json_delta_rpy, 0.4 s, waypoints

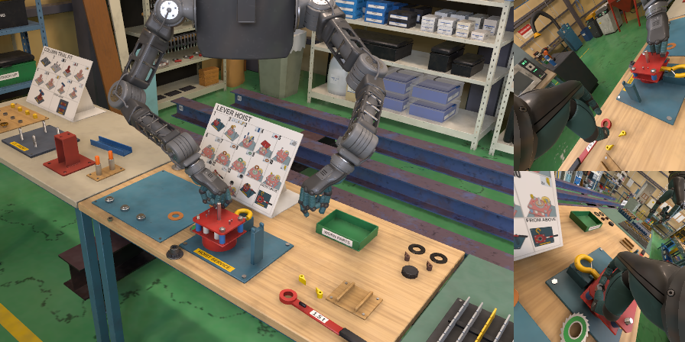R 440 -102 88, -3 -1 -100, 44 90 -2, 5, tips 18 33 106, 18 60 108, 6 45 62, -10 43 55. L 667 165 215, -1 0 -100, -32 95 1, 17, tips 15 -25 125, 15 -70 125, 6 -43 74, -10 -40 66. Base. Camera 1833 -68 947, -88 6 -46, 6 100 2

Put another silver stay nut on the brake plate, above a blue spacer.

{"right": {"position": {"x": 0.8, "y": -1.9, "z": 1.3}, "rotation": {"roll": 0.4, "pitch": -0.3, "yaw": -51.7}, "grip": 0.00, "thumb": {"thumb_x": 0.3, "thumb_y": 5.5, "thumb_z": -2.8}, "index": {"index_x": 1.2, "index_y": -8.4, "index_z": -3.7}, "middle": {"middle_x": 0.0, "middle_y": 0.0, "middle_z": -0.1}, "ring": {"ring_x": 0.0, "ring_y": 0.0, "ring_z": -0.1}}, "left": {"position": {"x": 0.2, "y": -0.3, "z": 0.1}, "thumb": {"thumb_x": -0.1, "thumb_y": -0.3, "thumb_z": 0.0}, "index": {"index_x": -0.3, "index_y": 0.7, "index_z": -0.1}, "middle": {"middle_x": -0.1, "middle_y": -0.3, "middle_z": -0.4}, "ring": {"ring_x": 0.0, "ring_y": 0.0, "ring_z": -0.1}}}
